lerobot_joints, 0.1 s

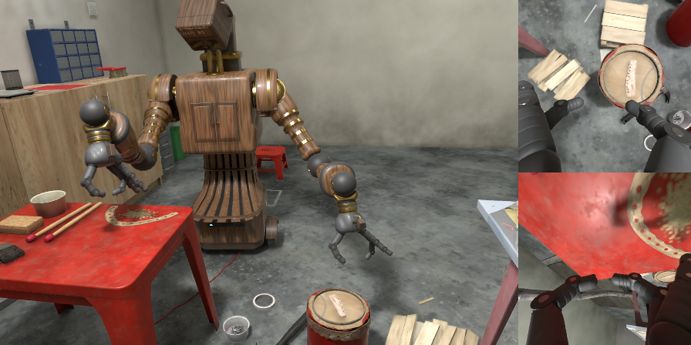R joints 58 -2 76 10 -110 -143, 749 -180 604, 38 18 -91, -81 53 -24, 18, tips 0 -19 129, 23 102 129, 0 17 131, -23 99 133. L joints 24 31 79 24 -83 95, 642 496 334, 36 12 -93, 20 -98 -5, 59, tips 0 39 137, 23 -101 131, 0 -38 138, -23 -103 129. Torso joints 250. Camera 1620 316 980, -94 -9 -34, -8 100 -5
{"right_j1.pos": 58.3, "right_j2.pos": -1.7, "right_j3.pos": 75.6, "right_j4.pos": 9.6, "right_j5.pos": -110.4, "right_j6.pos": -142.8, "right_grip.pos": 15, "right_thumb_x.pos": 0.0, "right_thumb_y.pos": -18.9, "right_thumb_z.pos": 128.9, "right_index_x.pos": 23.0, "right_index_y.pos": 102.3, "right_index_z.pos": 129.3, "right_middle_x.pos": 0.0, "right_middle_y.pos": 17.2, "right_middle_z.pos": 130.7, "right_ring_x.pos": -23.0, "right_ring_y.pos": 98.6, "right_ring_z.pos": 132.7, "left_j1.pos": 24.0, "left_j2.pos": 30.5, "left_j3.pos": 78.8, "left_j4.pos": 23.7, "left_j5.pos": -82.7, "left_j6.pos": 95.1, "left_grip.pos": 47, "left_thumb_x.pos": 0.0, "left_thumb_y.pos": 39.1, "left_thumb_z.pos": 136.5, "left_index_x.pos": 23.0, "left_index_y.pos": -100.7, "left_index_z.pos": 131.0, "left_middle_x.pos": 0.0, "left_middle_y.pos": -37.6, "left_middle_z.pos": 138.3, "left_ring_x.pos": -23.0, "left_ring_y.pos": -102.5, "left_ring_z.pos": 129.1, "t1.pos": 250.4}

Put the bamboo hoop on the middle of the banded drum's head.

{"right_j1.pos": 58.4, "right_j2.pos": -1.9, "right_j3.pos": 75.5, "right_j4.pos": 9.4, "right_j5.pos": -110.4, "right_j6.pos": -142.7, "right_grip.pos": 15, "right_thumb_x.pos": 0.0, "right_thumb_y.pos": -18.2, "right_thumb_z.pos": 128.4, "right_index_x.pos": 23.0, "right_index_y.pos": 102.3, "right_index_z.pos": 129.4, "right_middle_x.pos": 0.0, "right_middle_y.pos": 17.4, "right_middle_z.pos": 130.6, "right_ring_x.pos": -23.0, "right_ring_y.pos": 102.8, "right_ring_z.pos": 128.7, "left_j1.pos": 23.9, "left_j2.pos": 30.6, "left_j3.pos": 78.7, "left_j4.pos": 23.8, "left_j5.pos": -82.6, "left_j6.pos": 95.1, "left_grip.pos": 47, "left_thumb_x.pos": 0.0, "left_thumb_y.pos": 38.7, "left_thumb_z.pos": 136.0, "left_index_x.pos": 23.0, "left_index_y.pos": -103.0, "left_index_z.pos": 128.7, "left_middle_x.pos": 0.0, "left_middle_y.pos": -37.9, "left_middle_z.pos": 138.4, "left_ring_x.pos": -23.0, "left_ring_y.pos": -102.3, "left_ring_z.pos": 129.5, "t1.pos": 250.4}
